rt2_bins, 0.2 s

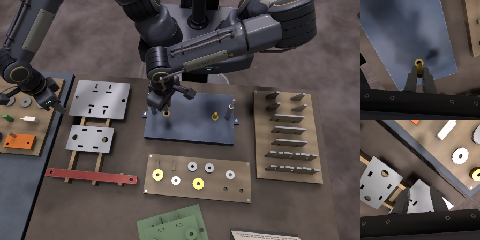R 435 -434 91, -4 4 -100, -70 -71 0, 40. L 401 -82 79, 0 1 -100, 90 -43 0, 11. Base. Camera 765 11 801, -40 -5 -91, -10 100 -2

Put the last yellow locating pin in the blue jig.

0 128 128 128 128 128 128 162 126 127 121 127 128 130 255 128 128 128
